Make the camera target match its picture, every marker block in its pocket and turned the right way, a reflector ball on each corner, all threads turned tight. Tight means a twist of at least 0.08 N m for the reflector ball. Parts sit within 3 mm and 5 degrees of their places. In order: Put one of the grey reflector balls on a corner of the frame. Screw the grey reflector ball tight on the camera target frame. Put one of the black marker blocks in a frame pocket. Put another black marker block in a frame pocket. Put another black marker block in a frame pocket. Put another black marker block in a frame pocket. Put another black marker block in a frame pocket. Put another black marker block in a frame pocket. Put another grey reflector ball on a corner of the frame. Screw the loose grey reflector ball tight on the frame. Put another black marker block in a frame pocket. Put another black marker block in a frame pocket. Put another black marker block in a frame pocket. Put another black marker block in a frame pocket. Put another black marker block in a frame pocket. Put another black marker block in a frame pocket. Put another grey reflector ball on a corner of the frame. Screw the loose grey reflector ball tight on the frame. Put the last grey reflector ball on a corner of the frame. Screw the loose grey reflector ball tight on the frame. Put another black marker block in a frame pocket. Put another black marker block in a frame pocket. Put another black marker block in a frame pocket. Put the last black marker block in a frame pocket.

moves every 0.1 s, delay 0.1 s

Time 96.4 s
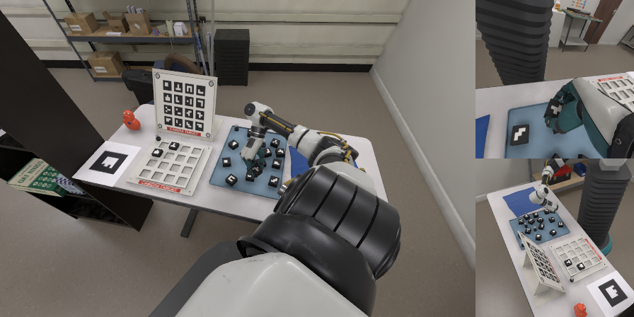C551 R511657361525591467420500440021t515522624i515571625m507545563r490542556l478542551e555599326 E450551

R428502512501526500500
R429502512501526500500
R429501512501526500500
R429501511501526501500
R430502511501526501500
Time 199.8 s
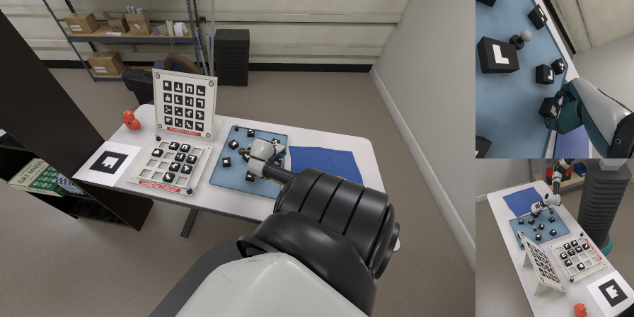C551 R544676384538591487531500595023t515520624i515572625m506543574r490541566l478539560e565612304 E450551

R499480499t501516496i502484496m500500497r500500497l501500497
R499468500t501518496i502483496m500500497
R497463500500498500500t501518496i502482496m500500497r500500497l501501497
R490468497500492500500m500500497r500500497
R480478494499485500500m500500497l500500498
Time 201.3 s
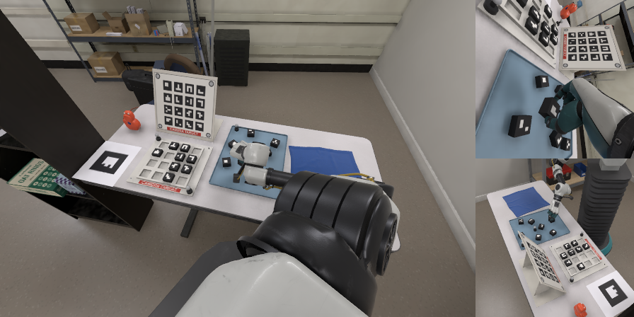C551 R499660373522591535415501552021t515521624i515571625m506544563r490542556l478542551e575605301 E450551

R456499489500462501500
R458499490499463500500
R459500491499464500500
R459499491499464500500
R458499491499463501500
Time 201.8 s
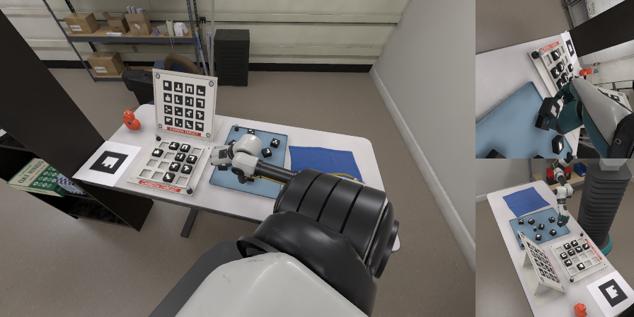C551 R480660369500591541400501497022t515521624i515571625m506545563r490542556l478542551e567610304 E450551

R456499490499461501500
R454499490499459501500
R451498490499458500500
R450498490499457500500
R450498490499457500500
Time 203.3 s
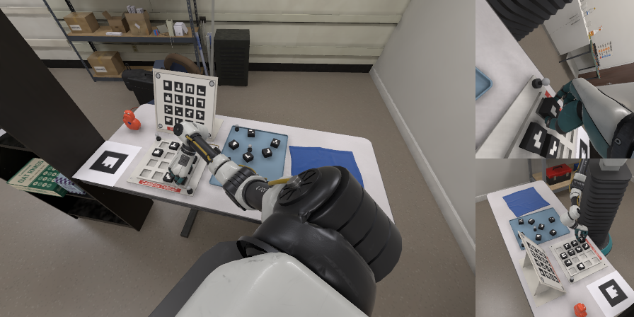C551 R437670359460591509476500403022t515521624i515571625m506545563r490542556l478542551e503616315 E450551

hold
hold
R502498498
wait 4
R500500499
R501502499500499501500
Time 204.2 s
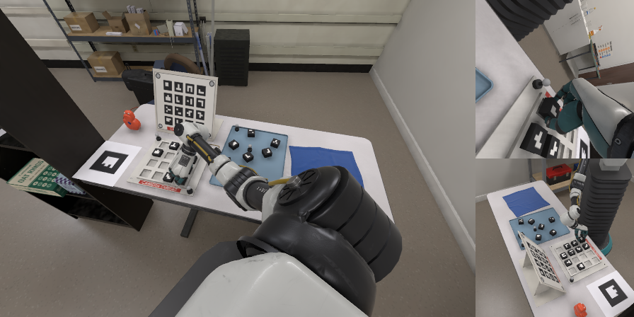C551 R437670359460591509476500403022t515521624i515571625m506545563r490542556l478542551e503616315 E450551

R501503499
R501503499
R500504499
R500504499
R500502499
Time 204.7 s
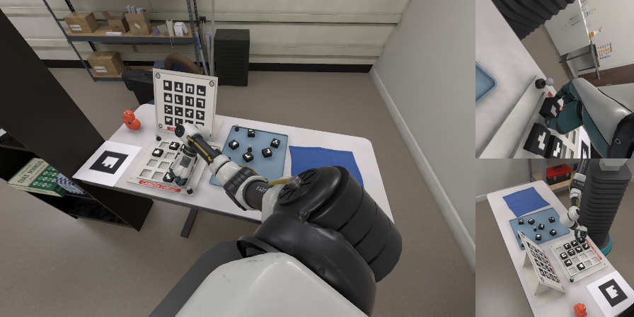C551 R437673359460591509477499403022t515521624i515571625m506545563r490542556l478542551e503616315 E450551

hold
R500499498
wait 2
R500499499t501510498i501490498
Rt500501500i500499500
Rt500498500i500502500
R500496499t500496500i500504500
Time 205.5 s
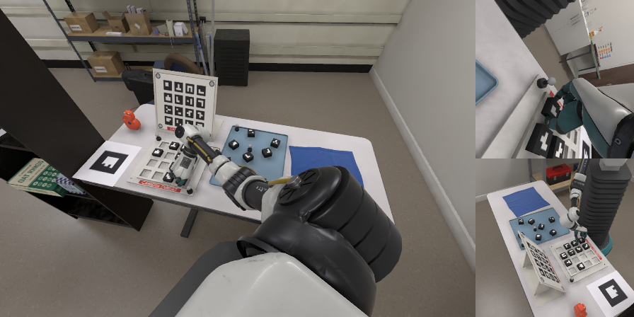C551 R437674359460591509477499403023t515521624i515572625m506545563r490542556l478542551e502616315 E450551

R500489499t500491500i500509500m500499502r500499502l500499501
R502481499t500491500i500509500m500498506r500500504l501498503
R509474499500500498500t500494500i500506500m500498507r500499503l501498506
R520472501499500496500t500498500m500499507r500499506l500499503
R536479503499500494500m500500506l500500502
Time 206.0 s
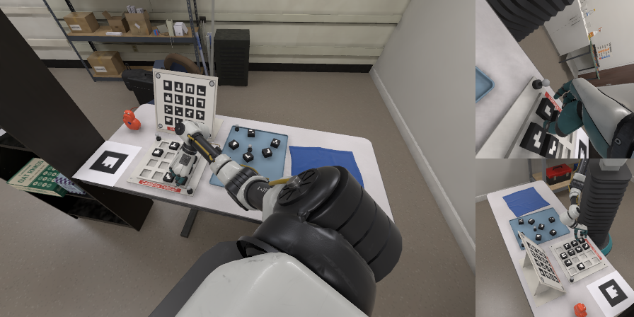C551 R439668359460591509477500403036t515512624i515582625m507543568r490542559l478540554e505616315 E450551

R551489504498499492500r500499505l500500502
R564496505497499490500r500500502
R570497506497499489500r500500502
R574498507497499488500m500500501l501500501
R573498506497499488500l501500501
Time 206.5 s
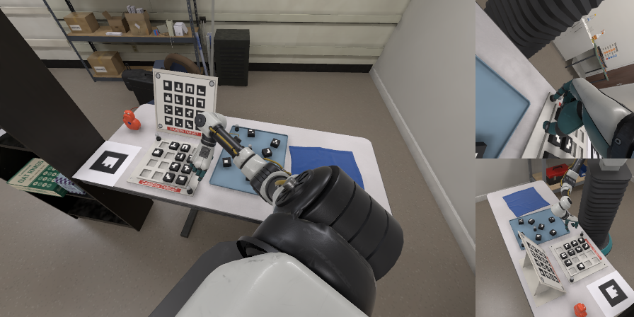C551 R468663362476597505478500402036t515511624i515582625m506543574r490540565l478540558e530614320 E450551

R573498506497500488500
R572498506498500488500l500499501
R565499506498499489500
R554501505498499491500
R537508503498500494500
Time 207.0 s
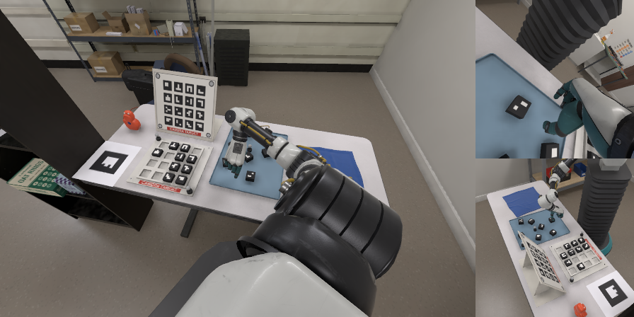C551 R501663365493600502479500402036t515511624i515582625m506543574r490540566l478539559e548606324 E450551

R522514501499500496500
R510516499
R503513499
R499507499
R499501499
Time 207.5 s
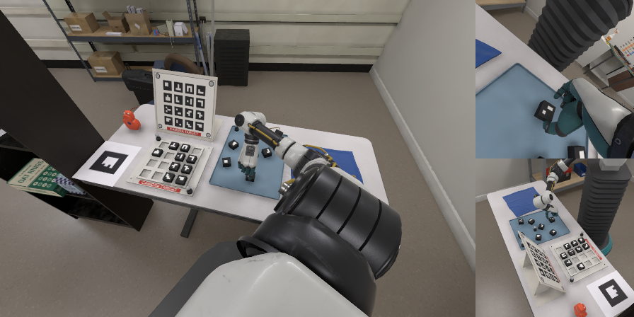C551 R513669366499600499479499402036t515511624i515582625m506543574r490540566l478539559e551606323 E450551

hold
hold
R500507499t500505500i500495500
R501514499
R500513498t500505500i500495500
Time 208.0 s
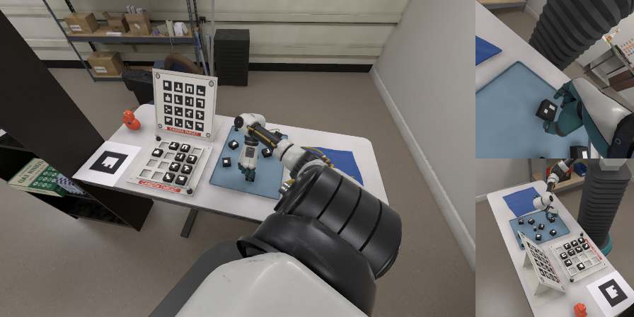C551 R513672366500600500479500402033t515513624i515579625m506543574r490540566l478539559e549607323 E450551

R500506499t500504500i500495500
R499502499t500504500i500495500
Ri500495500
Rt500504500i500495500
Ri500495500
Ri500496499
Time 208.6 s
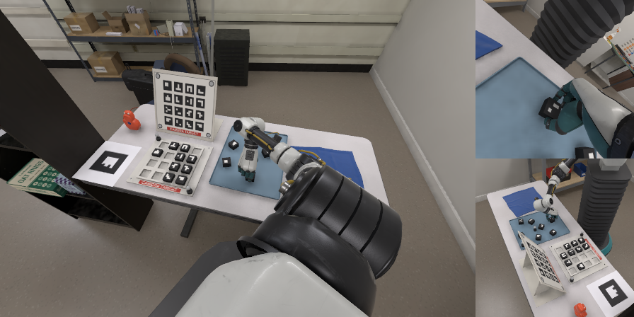C551 R513675366500600500479500402023t515519624i515572626m507543574r490540566l478539559e547609322 E450551

R500496499t500510499i501490498m500500498r500500498l501500499
R500489499t501517497i502484496m500500497r500500497l501501497
R500479499t501519496i502483496m500500497
R499468499t501520495i502481495m500500497r500500497l501501497
R497463499500502500500m500500497r500500497l501501498
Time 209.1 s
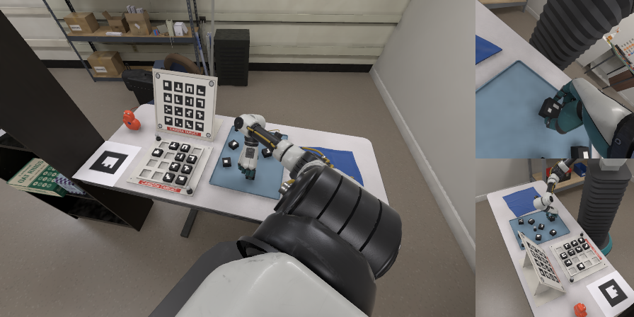C551 R513669366500600500479500402021t515521624i515570625m507543571r490540563l479540556e551605323 E450551

R487468499500506500500m500500497l500500498
R474479499500511500500m500500497r500500497l500500498
R456490499500518500500
R441496499500525500500m500500497r500501497l500501498
R431498499499530500500
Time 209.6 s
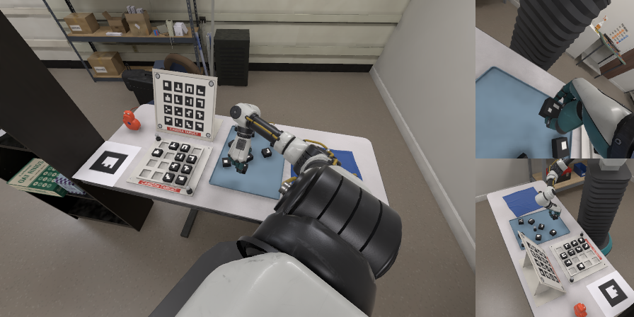C551 R500660366500600500461500408021t515521624i514570625m507543567r490540559l479540553e551603325 E450551

R427498500500532500500i503480495m500500497r500501498l500501498
R425499500500532500500
R424499499501532501500
R423498499501533501500m500501499r500501499
R425498499501533500500
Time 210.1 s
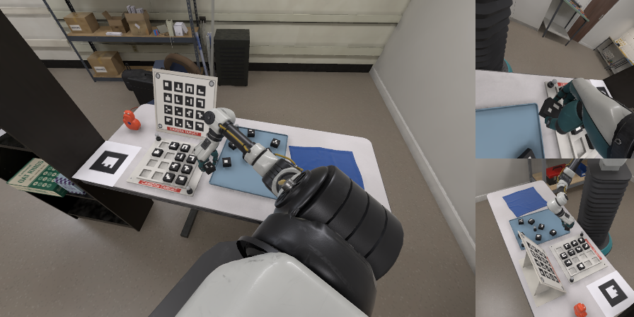C551 R464660366500600499419500442021t515521624i514570625m507543564r490541557l478541551e531614321 E450551

R425498499501533500500
R425499499501533500500
R425499499502533500500
R428499499502532500500
R436501499502528500500
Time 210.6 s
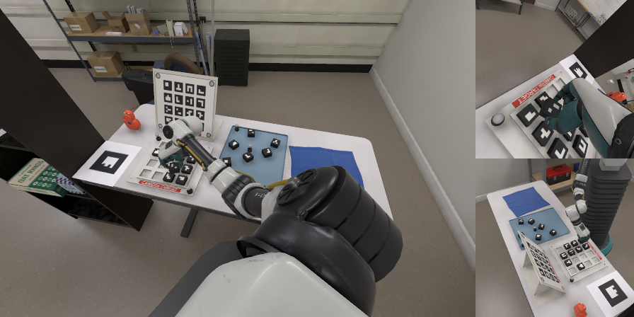C551 R427660366500600499400500495021t515521624i514570625m507544563r490542556l478541551e502619310 E450551

R449506499502522500500
R466514499502515500500
R481521499501509500500
R493522499501504500500
R499518499
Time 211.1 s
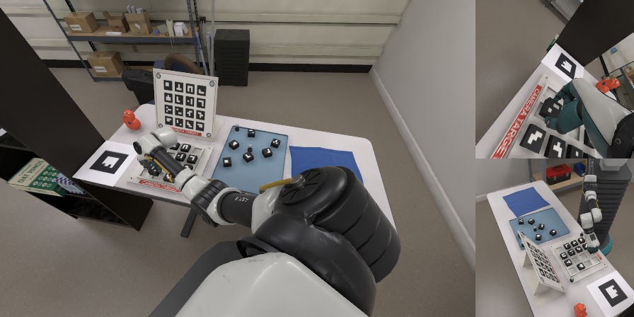C551 R407667367500600499403500524021t515521624i514570625m507544563r490542556l478541551e482614303 E450551

R501510499
hold
hold
hold
R500499498
R500501498500499500500
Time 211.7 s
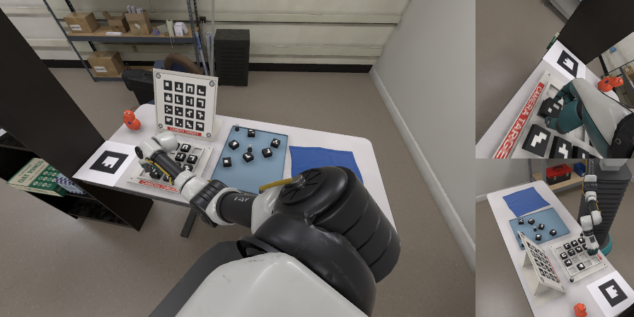C551 R407670367500600500403500524021t515521624i514570625m507544563r490542556l478541551e482614303 E450551

R500503498500498500500
R500503499
R501504499
R501505499
R501505498
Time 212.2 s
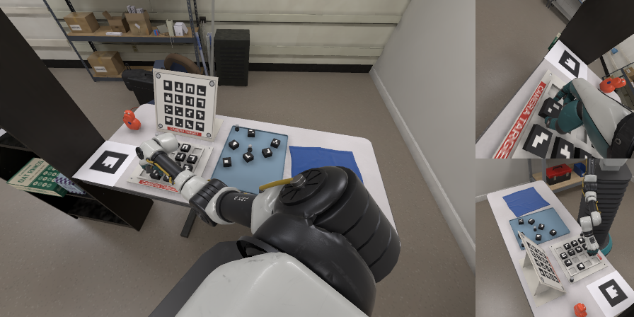C551 R407672366500600500403500522021t515521624i514570625m507544563r490542556l478541551e482613303 E450551

hold
hold
hold
R500499499t500515497i503485496r500501499
Rt500505499i501495499r500501500
Rt500499500i500501500r500499500
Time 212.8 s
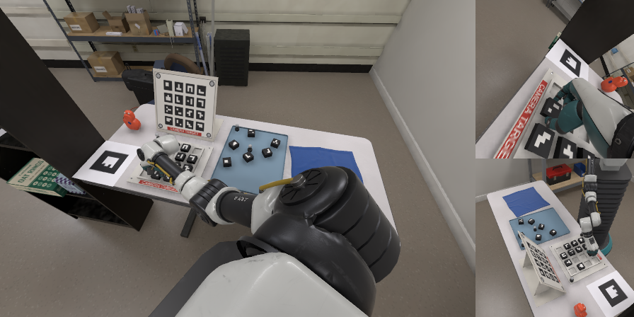C551 R407674366500600500403500522022t515521624i514570625m507544563r490542556l478541551e482613303 E450551

R500497499t500497500i499503500r500499500
R500489499t500495500i499505500
R502480499t500490500i500512500m500499505r500499504l500500503
R510473501501498500500t501492500i501510500m500499507l500499503
R522472504502495499500t500497500i501506500m500499508r500499508l501498506
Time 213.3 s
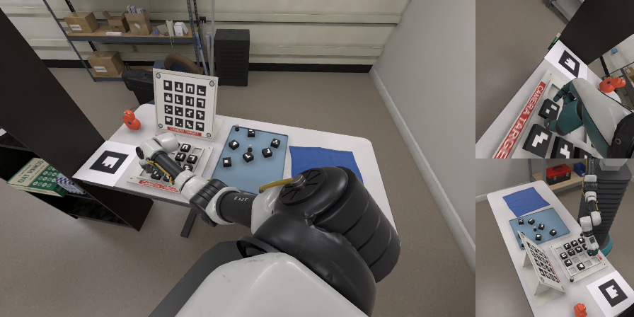C551 R407671366500600500403500522030t515515624i514576625m507544564r490541557l478541552e482614303 E450551

R540479509505491499500m500500506
R555490512506488499500t500501500i500499500l500500503
R568497516507485499500m499500502r500500502l500500502
R574498518508483500500l500500502
R576499518509483500500m500500501
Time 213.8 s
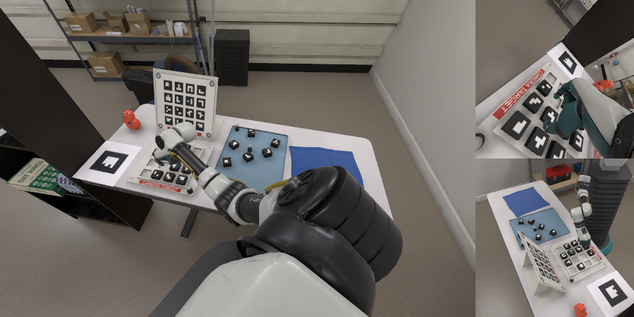C551 R428663372501600508400500507036t515511624i515582625m507543573r490540565l478540558e501621306 E450551

R577499518509483501500r500500501
R576499517508483501500
R576499518508483501500
R575498518508483502500
R574498518507483503500
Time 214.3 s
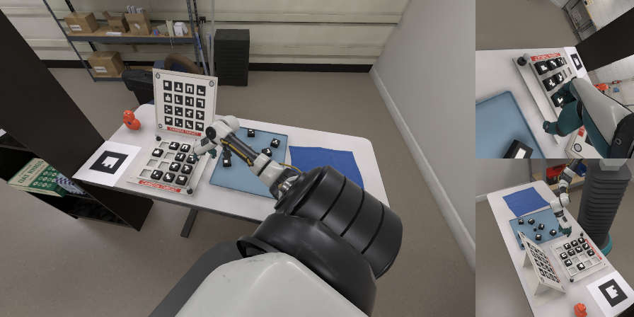C551 R466663382495597523403500477036t515511624i515582625m506543574r490540566l479539559e540616316 E450551

R574499517507484503500
R570499517507485503500
R562499515506486503500
R552500513505488503500
R537507509504492503500
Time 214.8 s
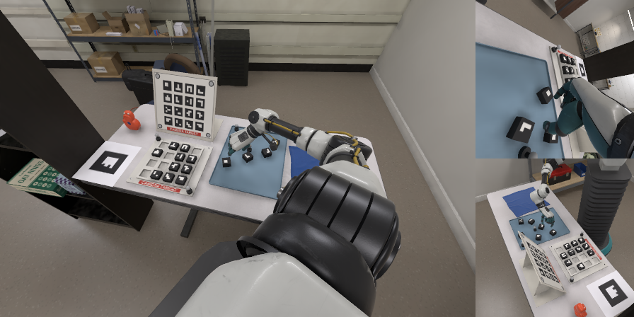C551 R502663391481593532413500450036t515511624i515582625m507543574r490540566l479539559e568588326 E450551

R523514505502495502500
R510516501
R502514500
R499508499
hold
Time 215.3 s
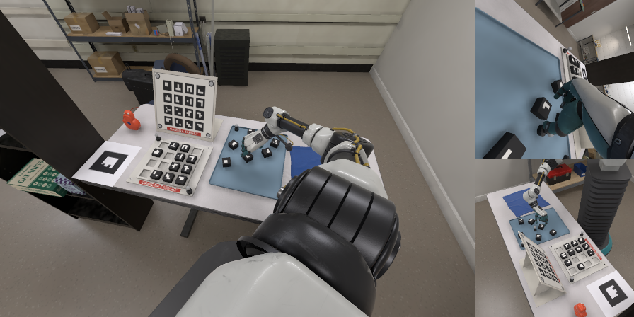C551 R511670394477591534417499445036t515511624i515582625m507543574r490540566l479539559e565592325 E450551

hold
hold
R500506499t500505500i500495500
R500513499
R499513498i500495500
R499507499t500504500i500495500
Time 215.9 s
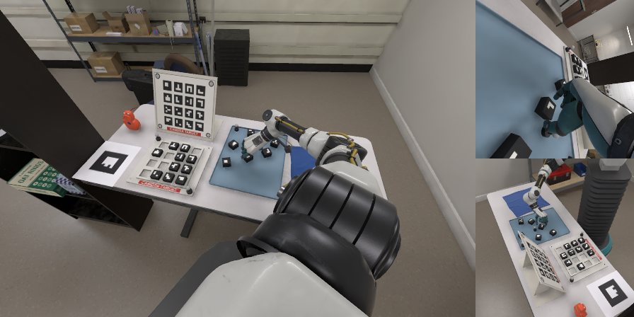C551 R511673394477591533417499445031t515515624i515578626m507543574r490540566l479539559e563595325 E450551

Rt500504500i500495500
Ri500494500
Rt500504500i500494500
Rt500504500i500494500
Ri501496499
